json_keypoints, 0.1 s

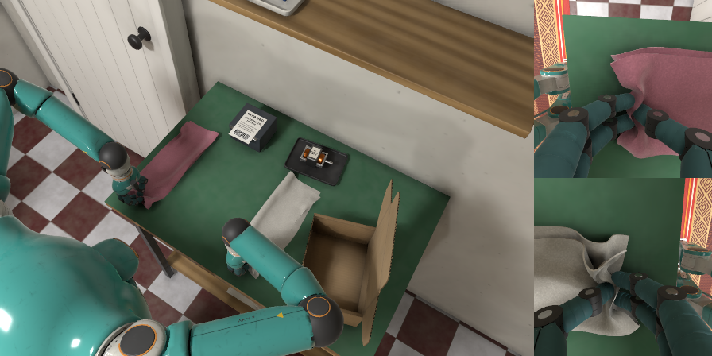R 370 -194 835, 1 0 -100, -100 -2 -1, 0, tips 0 -17 143, 12 -3 144, -12 -3 144. L 352 202 836, -1 0 -100, 100 4 -1, 0, tips 0 19 143, 12 3 144, -12 6 143. Base. Camera 71 -486 2007, 42 29 -86, 58 -82 0
{"right": {"points": [368.2, -194.3, 955.1, 379.8, -193.9, 835.3, 359.8, -194.3, 835.0], "thumb": [0.0, -17.0, 142.9], "index": [11.5, -3.4, 144.1], "middle": [-11.5, -3.4, 143.9]}, "left": {"points": [352.7, 201.9, 955.6, 362.0, 202.1, 835.5, 342.0, 201.4, 835.6], "thumb": [0.0, 18.7, 143.0], "index": [11.5, 3.5, 143.9], "middle": [-11.5, 5.8, 143.2]}, "base": [0.0, 0.0, 0.000]}

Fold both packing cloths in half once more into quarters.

{"right": {"points": [377.2, -193.9, 967.6, 390.9, -193.9, 847.9, 370.9, -194.3, 847.3], "thumb": [0.0, 2.5, 134.2], "index": [11.5, -18.0, 135.7], "middle": [-11.5, -18.1, 135.6]}, "left": {"points": [362.8, 203.8, 967.5, 374.2, 204.1, 847.7, 354.2, 203.4, 847.4], "thumb": [0.0, -1.2, 134.0], "index": [11.5, 17.4, 135.1], "middle": [-11.5, 18.8, 135.4]}, "base": [0.1, 0.0, 0.000]}
